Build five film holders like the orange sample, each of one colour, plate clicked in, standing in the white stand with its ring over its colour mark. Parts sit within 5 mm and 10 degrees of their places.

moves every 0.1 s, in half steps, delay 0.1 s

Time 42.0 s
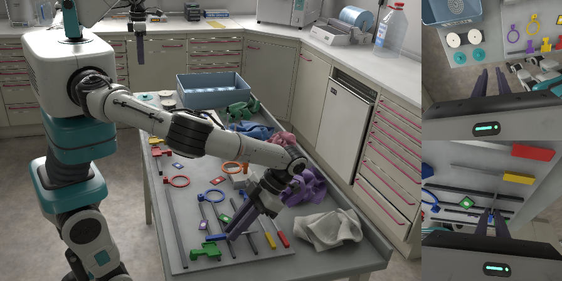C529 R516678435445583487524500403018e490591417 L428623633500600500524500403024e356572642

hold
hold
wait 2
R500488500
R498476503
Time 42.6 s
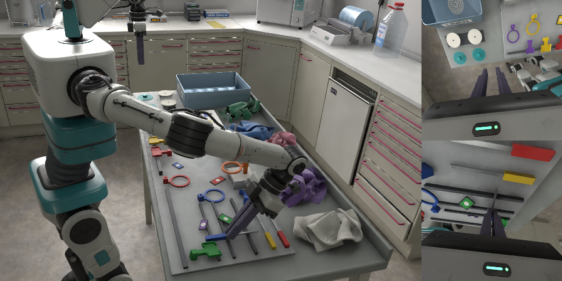C529 R516678435445583487524500403004e490591417 L428623633500600500524500403024e356572642

R488458512
R474444524
R450444552
R432454578
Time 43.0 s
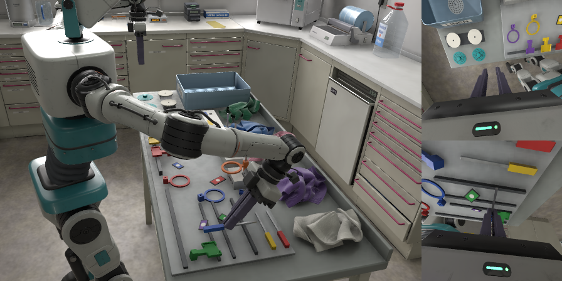C529 R512668439446583487524500403004e486590411 L428623633500600500524500403024e356572642

R426462593
R428468601
R433474605503498499500e521482524
R438478608503496495500
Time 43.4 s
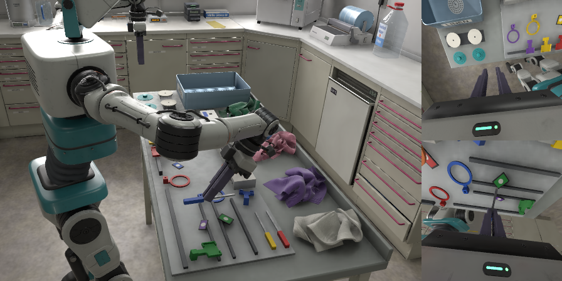C529 R498661456446583486525500403004e485589411 L428623633500600500524500403024e356572642

R449480609505488487500
R458484610508478479500
R466488612515468471500
R474490615518462466500e540460573
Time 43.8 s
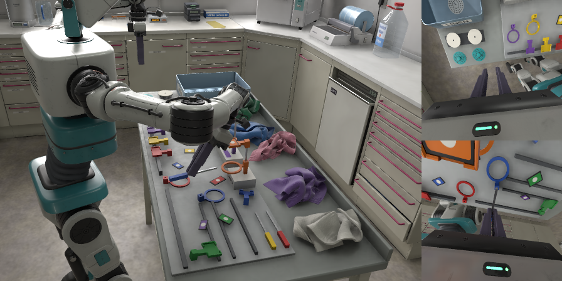C529 R487656479457589483535499406004e492584420 L428623633500600500524500403024e356572642

R479490620523458465500e538456585
R485490626526456464500e534458592
R490490634530454465500e527462591
R494490639536454468500
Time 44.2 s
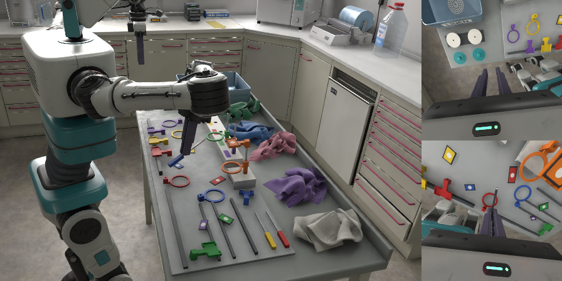C529 R482654504487598488561499421004e501575438 L428623633500600500524500403024e356572642

R499490642538454471500
R503490644539454474500
R509490645542454476500
R514490645545452480500e507514539
